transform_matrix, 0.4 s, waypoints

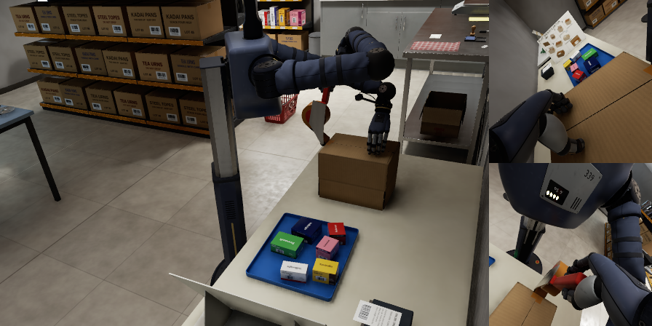R 327 11 1216, 4 -2 -100, -81 58 -4, 17, tips 16 34 124, 24 66 126, 5 66 125, -10 43 56, -22 41 51. L 482 -101 993, 0 0 -100, 55 84 0, 64, tips 15 -8 125, 21 -88 125, 4 -86 125, -13 -90 122, -28 -91 108. Base. Camera -112 -1493 1786, 5 87 -49, 99 -10 -9
right matrix: -0.585 -0.810 0.037 0.327 -0.811 0.585 -0.024 0.011 -0.002 -0.044 -0.999 1.216; gripper: 0.017; thumb: 0.016 0.034 0.124; index: 0.024 0.066 0.126; middle: 0.005 0.066 0.125; ring: -0.010 0.043 0.056; little: -0.022 0.041 0.051
left matrix: -0.838 0.545 0.005 0.482 0.545 0.838 -0.005 -0.101 -0.007 -0.001 -1.000 0.993; gripper: 0.064; thumb: 0.015 -0.008 0.125; index: 0.021 -0.088 0.125; middle: 0.004 -0.086 0.125; ring: -0.013 -0.090 0.122; little: -0.028 -0.091 0.108
base: 0.000 0.000 0.000

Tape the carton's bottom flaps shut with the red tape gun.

right matrix: -0.586 -0.807 -0.079 0.358 -0.811 0.583 0.055 -0.010 0.002 0.097 -0.995 1.217; gripper: 0.002; thumb: 0.017 0.060 0.112; index: 0.021 0.043 0.118; middle: 0.005 0.047 0.117; ring: -0.010 0.044 0.055; little: -0.021 0.041 0.051
left matrix: -0.838 0.546 -0.001 0.483 0.546 0.838 -0.002 -0.100 0.000 -0.002 -1.000 0.985; gripper: 0.068; thumb: 0.015 -0.005 0.125; middle: 0.004 -0.089 0.126; little: -0.028 -0.091 0.109
